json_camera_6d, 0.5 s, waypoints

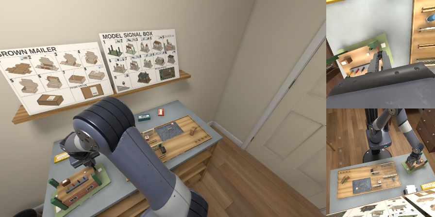R -379 290 644, -10 69 72, 79 -39 48, 13. Base. Camera 755, 0 -79 -62
{"arm": {"position": [-0.379, 0.290, 0.644], "rotation": [-0.610, -0.612, 0.503, 0.786, -0.385, 0.483], "gripper": 0.013}, "base": [0.000, 0.000, 0.000]}

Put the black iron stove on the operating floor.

{"arm": {"position": [-0.419, 0.317, 0.628], "rotation": [-0.642, -0.598, 0.480, 0.759, -0.403, 0.511], "gripper": 0.007}, "base": [0.000, 0.000, 0.000]}
